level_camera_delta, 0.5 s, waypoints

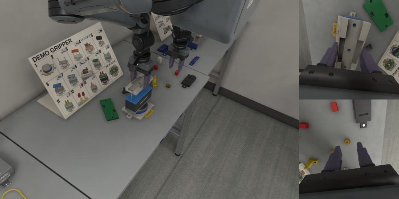R 195 737 1017, 1 100 0, 84 -1 -54, 40. L 15 694 829, 0 100 0, -85 0 53, 55. Base. Camera 858, 6 69 72, 100 -8 0

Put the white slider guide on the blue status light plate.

R500500500 L500507500500501500491 B500500500
